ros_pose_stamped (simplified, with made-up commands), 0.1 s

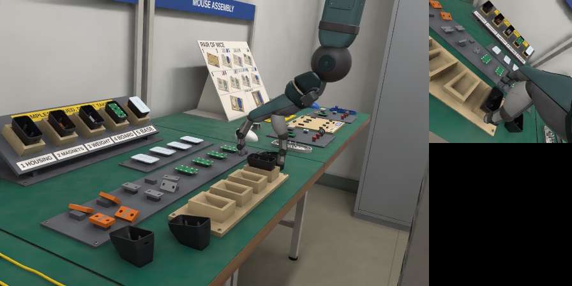R 72 -452 58, 0 0 -100, -1 -100 0, 72, tips 15 3 125, 24 90 126, 6 90 125. Base. Camera 855 -169 310, -86 -44 -28, -47 88 8
pose: {position: {x: 0.0718, y: -0.4522, z: 0.0582}, orientation: {x: 1.000, y: -0.007, z: 0.002, w: 0.000}}
gripper: {position: 0.0716}
thumb: {thumb_x: 0.0147, thumb_y: 0.0029, thumb_z: 0.1247}
index: {index_x: 0.0239, index_y: 0.0895, index_z: 0.1255}
middle: {middle_x: 0.0061, middle_y: 0.0896, middle_z: 0.1255}
base: {forward: 0.0000, left: 0.0000, turn_left: 0.000}

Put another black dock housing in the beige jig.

pose: {position: {x: 0.0575, y: -0.4532, z: 0.0811}, orientation: {x: 1.000, y: -0.020, z: 0.002, w: -0.019}}
gripper: {position: 0.0719}
thumb: {thumb_x: 0.0147, thumb_y: 0.0039, thumb_z: 0.1247}
index: {index_x: 0.0238, index_y: 0.0895, index_z: 0.1254}
middle: {middle_x: 0.0060, middle_y: 0.0897, middle_z: 0.1254}
